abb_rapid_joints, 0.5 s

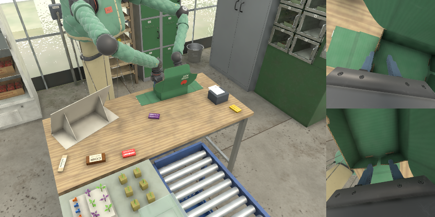R joints 84 34 -126 111 69 -56 28, 607 -115 84, 0 0 -100, 84 -54 0, 45. L joints 66 38 -105 103 -142 46 -124, 735 71 70, 41 -27 -87, -52 -86 2, 37. Torso joints 901. Base. Camera 1423 -1439 1135, -39 67 -63, 87 50 0
T_ROB_R: MoveAbsJ [84.4,33.8,-125.8,110.7,68.6,-56.1,27.6], vmax, fine, tool0;
T_ROB_R: g_MoveTo 45.3;
T_ROB_L: MoveAbsJ [66.4,38.2,-104.5,102.7,-142.4,46.3,-124.0], vmax, fine, tool0;
T_ROB_L: g_MoveTo 36.7;
Set_torso [901.2];
Set_base [0.0,0.0,0.0];

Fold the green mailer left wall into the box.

T_ROB_R: MoveAbsJ [84.5,33.7,-125.7,110.3,69.1,-56.1,26.7], vmax, fine, tool0;
T_ROB_R: g_MoveTo 47.3;
T_ROB_L: MoveAbsJ [65.6,37.9,-104.0,102.8,-146.6,48.0,-122.2], vmax, fine, tool0;
T_ROB_L: g_MoveTo 36.9;
Set_torso [897.3];
Set_base [-0.3,-0.1,-0.1];
